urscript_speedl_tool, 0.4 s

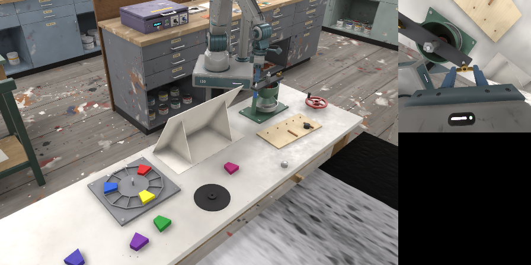R 285 720 1486, 0 100 -1, -17 -1 -98, 41. Base. Camera 952, 0 58 82, 100 0 0

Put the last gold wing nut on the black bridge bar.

speedl(in_tool([-0.001, -0.003, 0.002, 0.00, 0.00, 0.00]), a=5)
rq_move(253)
set_base([0.000, 0.000, 0.000])
